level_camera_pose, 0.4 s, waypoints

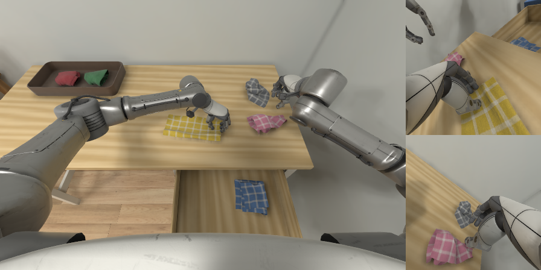R 288 477 484, 0 99 17, 0 -17 99, 36, tips 14 25 134, 25 77 135, 7 77 135, -11 77 131. L 63 623 456, 0 100 0, -100 0 10, 24, tips 15 -31 134, 25 -72 136, 7 -69 135, -11 -68 132. Base. Head 0 56. Camera 1459, 0 83 56, 100 0 0
R572619371500599517500483599036t500500500i500500500m500500500r500500500 L516656364500600500400500510024t500500500i500500500m500500500r500500500 B500500500 E500500

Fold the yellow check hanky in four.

Ri500499500m500499500r500499500 L514657364499600500400499510011t501496500i499510499m500508500r500510500
